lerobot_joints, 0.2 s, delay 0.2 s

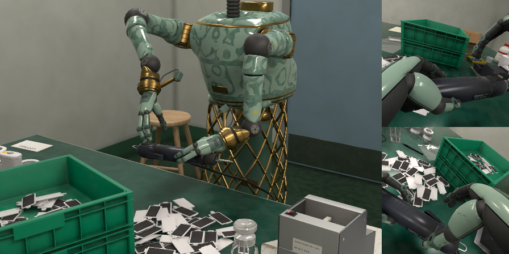R joints 112 7 48 85 83 27 -94, 476 37 166, -11 30 -95, 98 17 -6, 71, tips 13 -2 105, 18 81 105, 3 81 105. L joints 103 13 -3 100 -52 67 70, 458 109 113, 17 -85 -50, -98 -17 -5, 31, tips 12 -17 105, 16 -61 105, 2 -59 105. Torso joints 684. Camera 1559 1006 617, -75 -59 -29, -62 79 -1
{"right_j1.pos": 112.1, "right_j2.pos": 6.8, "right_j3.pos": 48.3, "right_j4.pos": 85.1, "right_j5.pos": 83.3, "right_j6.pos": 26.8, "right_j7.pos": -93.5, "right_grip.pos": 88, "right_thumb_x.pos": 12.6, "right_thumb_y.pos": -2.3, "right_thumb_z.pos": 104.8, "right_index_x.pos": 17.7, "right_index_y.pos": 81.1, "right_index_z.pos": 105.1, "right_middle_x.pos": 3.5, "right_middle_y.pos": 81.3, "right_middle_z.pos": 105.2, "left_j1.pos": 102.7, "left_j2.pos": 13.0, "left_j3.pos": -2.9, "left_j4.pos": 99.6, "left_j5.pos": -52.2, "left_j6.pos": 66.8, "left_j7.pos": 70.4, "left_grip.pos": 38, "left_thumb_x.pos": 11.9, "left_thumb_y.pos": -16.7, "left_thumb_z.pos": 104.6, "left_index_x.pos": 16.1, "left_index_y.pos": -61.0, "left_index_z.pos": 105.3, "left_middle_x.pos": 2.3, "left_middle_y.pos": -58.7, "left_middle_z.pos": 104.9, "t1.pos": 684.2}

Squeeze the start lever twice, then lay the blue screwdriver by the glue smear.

{"right_j1.pos": 111.5, "right_j2.pos": 6.3, "right_j3.pos": 47.9, "right_j4.pos": 85.0, "right_j5.pos": 81.8, "right_j6.pos": 26.4, "right_j7.pos": -91.9, "right_grip.pos": 89, "right_thumb_x.pos": 12.8, "right_thumb_y.pos": -2.2, "right_thumb_z.pos": 104.4, "right_index_x.pos": 17.7, "right_index_y.pos": 81.0, "right_index_z.pos": 104.9, "right_middle_x.pos": 3.5, "right_middle_y.pos": 81.5, "right_middle_z.pos": 105.2, "left_j1.pos": 102.8, "left_j2.pos": 13.1, "left_j3.pos": -3.0, "left_j4.pos": 99.7, "left_j5.pos": -52.3, "left_j6.pos": 67.0, "left_j7.pos": 70.6, "left_grip.pos": 20, "left_thumb_x.pos": 18.2, "left_thumb_y.pos": -53.0, "left_thumb_z.pos": 90.4, "left_index_x.pos": 17.0, "left_index_y.pos": -36.2, "left_index_z.pos": 96.4, "left_middle_x.pos": 3.5, "left_middle_y.pos": -46.1, "left_middle_z.pos": 100.2, "t1.pos": 684.4}
